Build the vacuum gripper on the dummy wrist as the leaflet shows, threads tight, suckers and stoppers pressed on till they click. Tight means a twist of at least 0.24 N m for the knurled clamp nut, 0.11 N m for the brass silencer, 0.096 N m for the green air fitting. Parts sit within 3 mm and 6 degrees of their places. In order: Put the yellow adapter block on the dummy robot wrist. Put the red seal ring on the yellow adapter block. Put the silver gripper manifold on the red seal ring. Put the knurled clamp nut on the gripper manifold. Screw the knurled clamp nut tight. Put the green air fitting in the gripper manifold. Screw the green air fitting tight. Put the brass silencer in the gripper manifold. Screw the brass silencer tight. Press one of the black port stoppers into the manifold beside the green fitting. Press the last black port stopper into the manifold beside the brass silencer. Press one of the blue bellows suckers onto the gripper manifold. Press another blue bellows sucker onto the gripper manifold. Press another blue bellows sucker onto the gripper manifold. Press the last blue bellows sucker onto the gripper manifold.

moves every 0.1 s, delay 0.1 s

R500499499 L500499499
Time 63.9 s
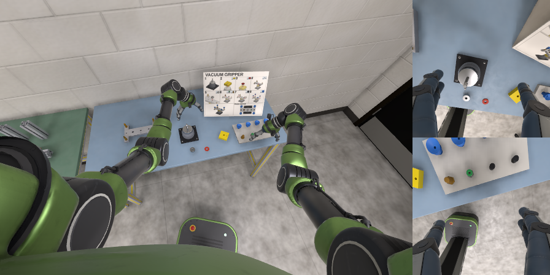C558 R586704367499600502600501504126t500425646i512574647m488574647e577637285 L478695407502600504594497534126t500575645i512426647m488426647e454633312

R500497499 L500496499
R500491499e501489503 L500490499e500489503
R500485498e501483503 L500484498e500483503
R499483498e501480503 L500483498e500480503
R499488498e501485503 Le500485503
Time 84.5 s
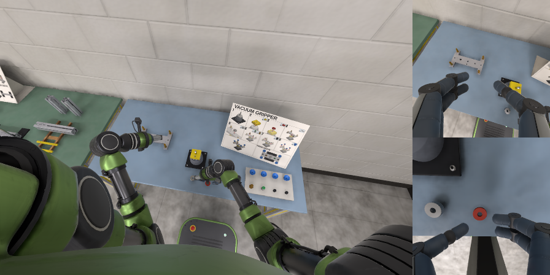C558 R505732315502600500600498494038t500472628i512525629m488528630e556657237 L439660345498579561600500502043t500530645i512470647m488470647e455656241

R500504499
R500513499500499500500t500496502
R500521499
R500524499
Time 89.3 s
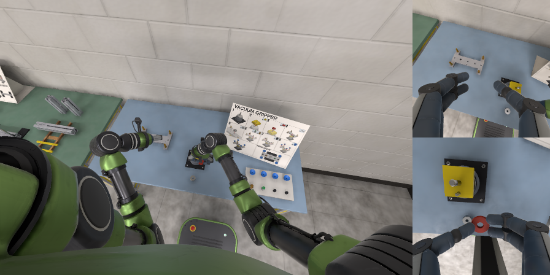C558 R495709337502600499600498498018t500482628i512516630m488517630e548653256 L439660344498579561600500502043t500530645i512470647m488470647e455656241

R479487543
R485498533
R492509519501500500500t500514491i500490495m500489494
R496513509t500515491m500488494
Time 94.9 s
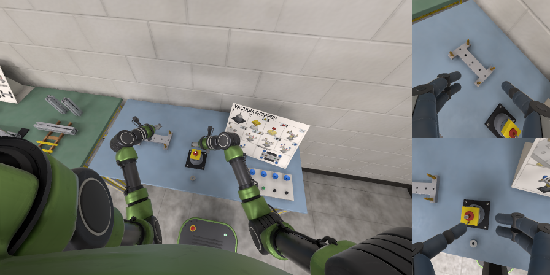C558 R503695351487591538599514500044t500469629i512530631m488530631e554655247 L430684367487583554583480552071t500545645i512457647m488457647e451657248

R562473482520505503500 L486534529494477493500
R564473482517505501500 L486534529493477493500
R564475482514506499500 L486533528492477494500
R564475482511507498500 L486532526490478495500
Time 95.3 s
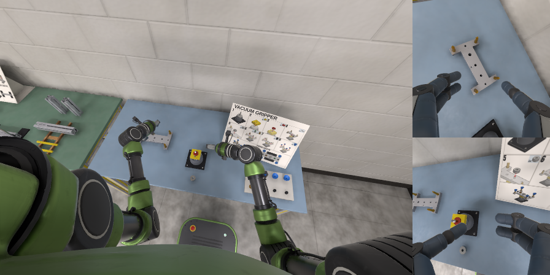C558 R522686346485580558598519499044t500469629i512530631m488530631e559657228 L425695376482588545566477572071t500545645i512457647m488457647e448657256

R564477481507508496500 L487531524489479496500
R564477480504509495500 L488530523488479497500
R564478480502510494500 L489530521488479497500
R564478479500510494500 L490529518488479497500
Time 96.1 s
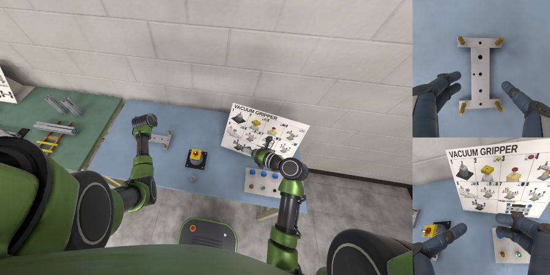C558 R562672334504575566598510483044t500469629i512530631m488530631e554655214 L417716389476597511525495597071t500545645i512457647m488457647e443651282

R562481470494511494500 L499513501
R562481469495510495500
R561482468496510496500
R558482469496509497500
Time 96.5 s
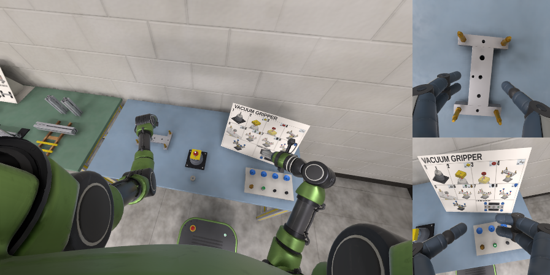C558 R582666325515578561596503472044t500469629i512530631m488530631e551655216 L416721391476597505518500598071t500545645i512457647m488457647e443649287

R551485473497507498500
R541487478498505499500
R526492485498504499500
hold
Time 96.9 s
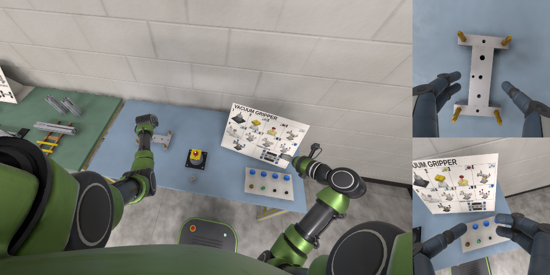C558 R598661317522579558593501464044t500469629i512530631m488530631e551656222 L416722391476597505518500598071t500545645i512457647m488457647e443649288

R505498496
hold
hold
hold
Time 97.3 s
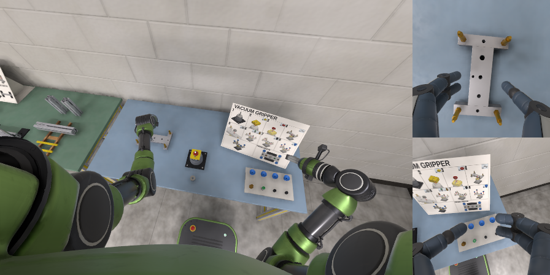C558 R602660315523579556593499462044t500469629i512530631m488530631e551656223 L416722391476597505518500598071t500545645i512457647m488457647e443649288

L500512499
L500524499
L500533498
L500535498500500499500
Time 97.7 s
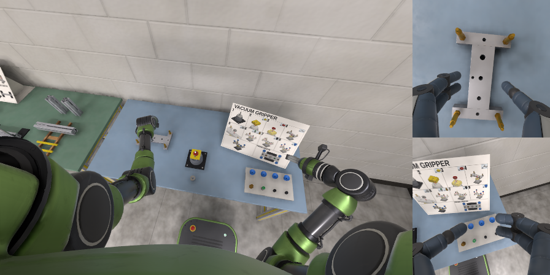C558 R602660315523580556593499462044t500469629i512530631m488530631e551656223 L416726391476597504518500598071t500545645i512457647m488457647e442648289

L500532498
L500528498
L501518499
L501509499
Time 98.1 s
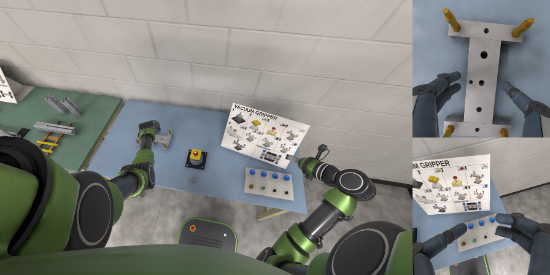C558 R602660315523580556593499462044t500469629i512530631m488530631e551656223 L416736390477597504518500598071t500545645i512457647m488457647e442646293

hold
Lt500496500i500504500m500504500
Lt500495500i500505500m500505500
L500500499t500495500i500505500m500505500
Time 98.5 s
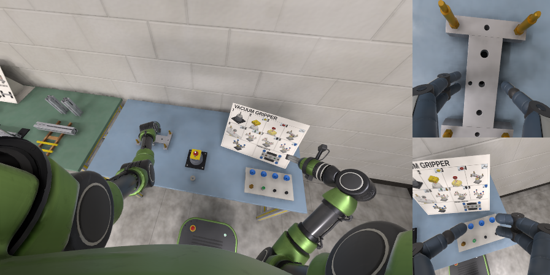C558 R602660315523580556593499462044t500469629i512530631m488530631e551656223 L416738390477597504518500598069t500543645i512458647m488457646e441645294

R500500499 Lt500495500i500505500m500505500
Lt500495500i500505500m500505500
Lt500495500i500505500m500505500
Lt500495500i500505500m500505500
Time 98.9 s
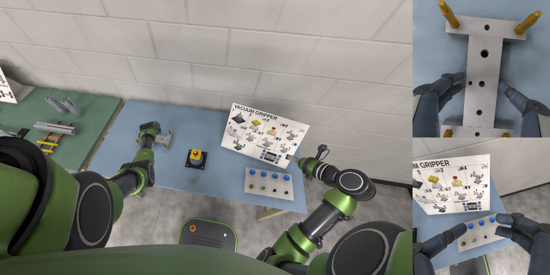C558 R602660315523580556593499462044t500469629i512530631m488530631e551656223 L416738390477597504518500598058t500538645i512464647m488460646e441645295

Lt500501500i500505500m500505500
Lt500501500i500501500m500505500
hold
Lm500505500
Lm500505500
hold
Lm500505500
Lm500500501
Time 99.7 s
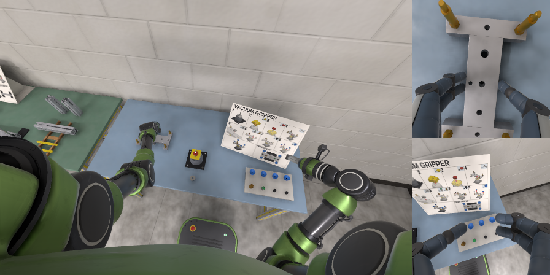C558 R602660315523580556593499462044t500469629i512530631m488530631e551656223 L416738390477597504518500598054t500538645i512466647m488466646e441645295

Lt500488498i500509498m500508499
Lt500476494i500518496m500517497
Lt500469490i500524494m500524494
Li500524494m500524494
Lt500471490i500526493m500526493
Lt500471491
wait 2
L500489499
L500477500
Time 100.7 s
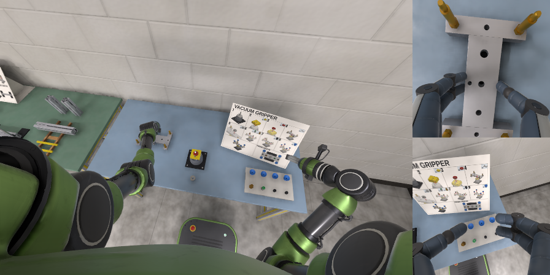C558 R602660315523580556593499462044t500469629i512530631m488530631e551656223 L416738390477597504518501598049t500534644i512467646m488467646e441645295

L503463504
L508454509
L516447515500500500500
L522443521
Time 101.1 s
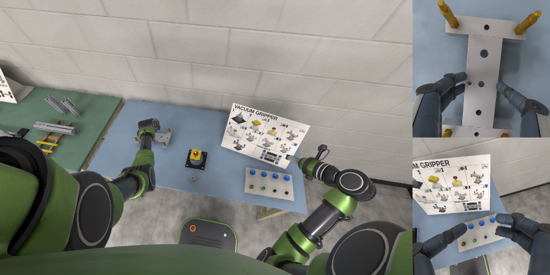C558 R602660314524580556593499462044t500469629i512530631m488530631e552656223 L417730391477597504518500598049t500534644i512467646m488467646e443647290

L526442526499500500500
L527444527
L524451524
L520461518
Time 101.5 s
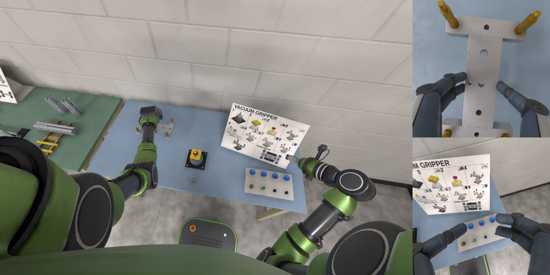C558 R602660315523580556593499462044t500469629i512530631m488530631e551656223 L423715398477597504518501598049t500534644i512467646m488467646e445646294

L513474510
L507485504
hold
hold
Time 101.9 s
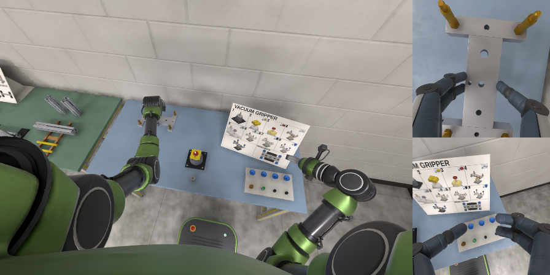C558 R602660314523580556593499462044t500469629i512530631m488530631e551656223 L429703403477597503518501598049t500534644i512467646m488467646e446644298

hold
hold
hold
hold
B498494500
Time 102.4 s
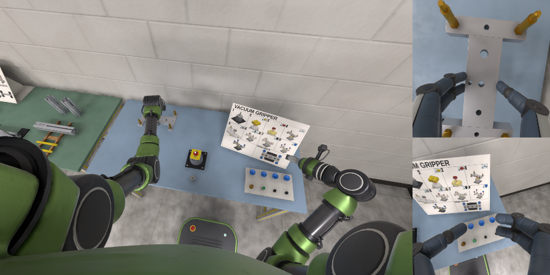C558 R602660314523580556593499462044t500469629i512530631m488530631e551656223 L429703404477597503518501598049t500534644i512467646m488467646e446643298

B493484500
B488473500
B483463500
B480454500
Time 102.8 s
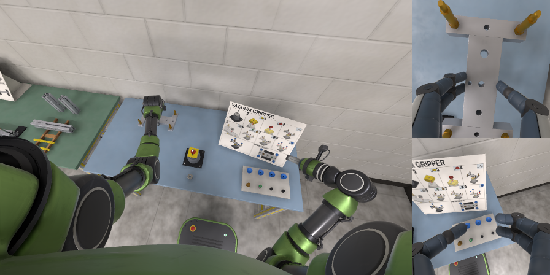C559 R603659313524580556593499462044t500469629i512530631m488530631e552656222 L431704402477597503518501598049t500534644i512467646m488467646e447644297

B477447500
B475442500
B473439500
B473438500
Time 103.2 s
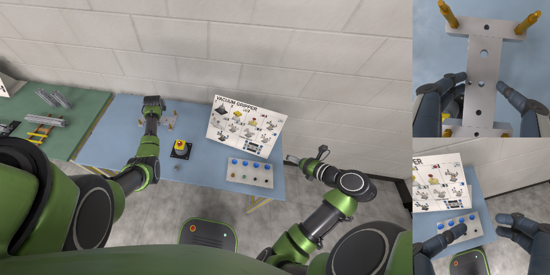C558 R602660314523580556593499462044t500469629i512530631m488530631e548656225 L430703404477597503518501598049t500534644i512467646m488467646e443644300

B474440500
B476444500
B478450500
B481458500
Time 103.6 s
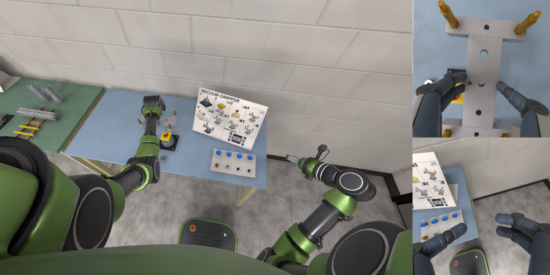C558 R601660315523580556593500462044t500469629i512530631m488530631e548656225 L429703404477597504518501598049t500534644i512467646m488467646e443644300

B485467500
B490478500
B495489500
hold
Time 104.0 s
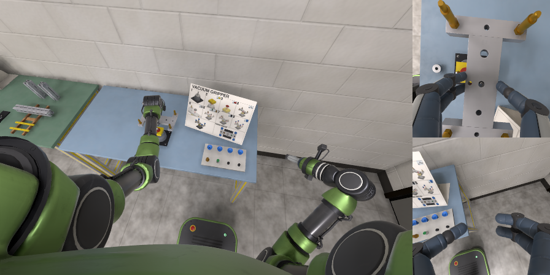C558 R601660315523580556593500462044t500469629i512530631m488530631e549656224 L428702405476597504518501598049t500534644i512467646m488467646e444643300

hold
hold
hold
hold
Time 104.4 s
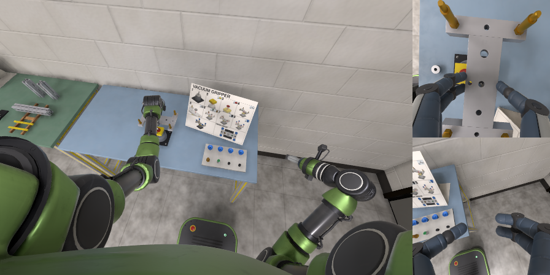C558 R602660314524580556593499462044t500469629i512530631m488530631e552656222 L430703403477597503518501598049t500534644i512467646m488467646e447643297

hold
hold
hold
hold
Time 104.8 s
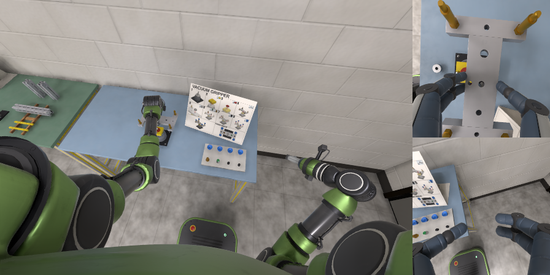C558 R602660315523580556593499462044t500469629i512530631m488530631e551656223 L429703404477597503518501598049t500534644i512467646m488467646e446644298

hold
hold
hold
hold
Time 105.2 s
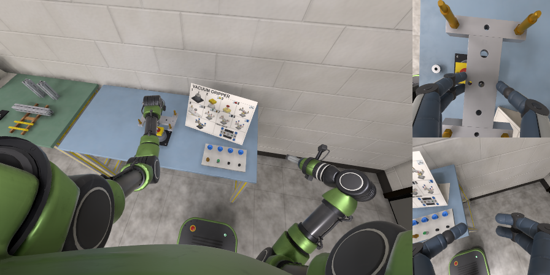C558 R602660314523580556593499462044t500469629i512530631m488530631e551656222 L430703404477597503518501598049t500534644i512467646m488467646e446643298

L499488500
L497482501
L496484502
L498494500
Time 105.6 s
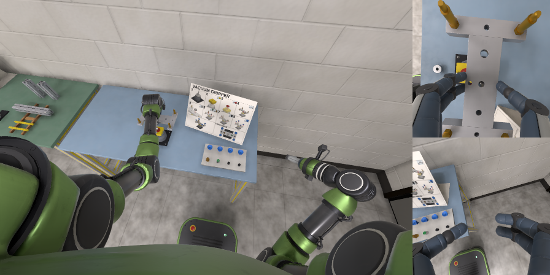C558 R602660314523580556593499462044t500469629i512530631m488530631e551656223 L429700404477597504518501598049t500534644i512467646m488467646e446643298

L499504499
L500509499
L500507499
hold
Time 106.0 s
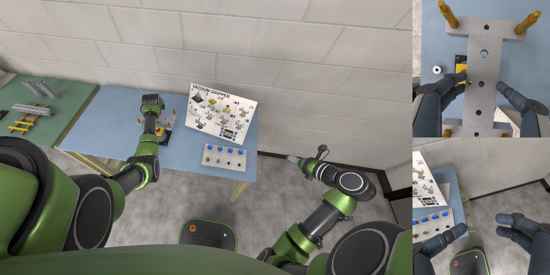C558 R602660314523580556593499462044t500469629i512530631m488530631e551656223 L428702404477597503518501598049t500534644i512467646m488467646e446643299

hold
L501498498
hold
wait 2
L498500488
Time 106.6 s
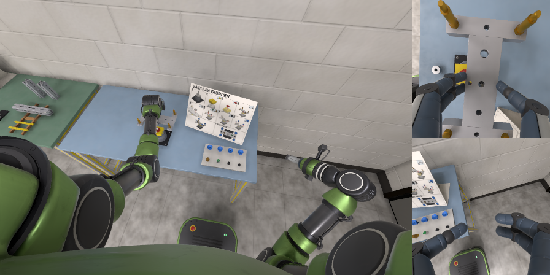C558 R602660314523580556593499462044t500469629i512530631m488530631e551656223 L428703404477597503518501598049t500534644i512467646m488467646e446643299

L496504477501499500500
L494506467
L494506467
L496503475
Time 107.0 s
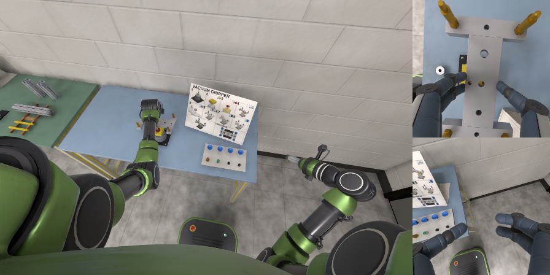C558 R602660314523580556593499462044t500469629i512530631m488530631e551656222 L427704398477597504518500598049t500534644i512467646m488467646e446646293

hold
hold
hold
hold
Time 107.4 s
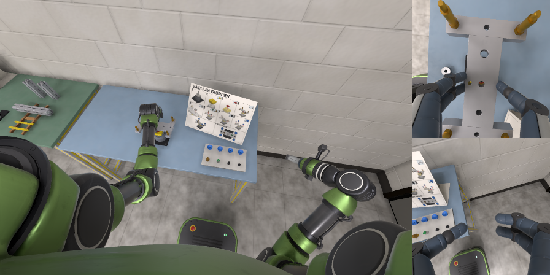C558 R602660315523580556593499462044t500469629i512530631m488530631e551656223 L426705394477597504518500598049t500534644i512467646m488467646e446649288

hold
hold
L500499498
L500501498
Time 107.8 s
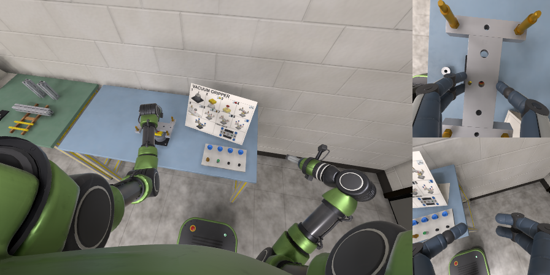C558 R602660314523580556593499462044t500469629i512530631m488530631e551656223 L426706393477597504518500598049t500534644i512467646m488467646e446649288

L500502499
L501502499
L501504499500500501500
L501506499
